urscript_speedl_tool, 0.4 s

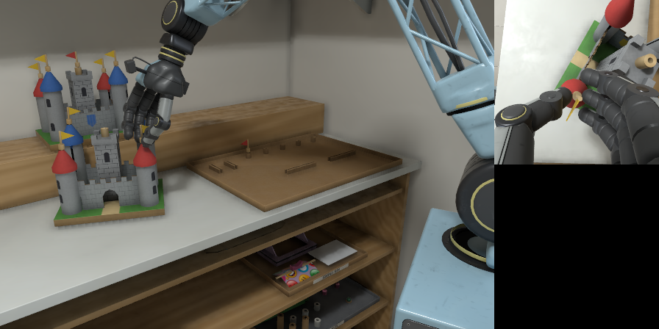R -245 260 933, -38 90 -20, -63 -9 77, 12, tips 0 -18 176, 30 13 178, 0 17 179, -30 14 177. Camera 455, -1 34 94, 100 2 0

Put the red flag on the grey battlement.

speedl(in_tool([0.047, 0.015, -0.124, -0.03, -0.01, 0.07]), a=5)
rq_move(209)
set_thumb([0.000, -0.017, 0.000])
set_index([0.000, 0.022, 0.000])
set_middle([0.000, 0.013, -0.001])
set_ring([0.000, 0.020, 0.000])
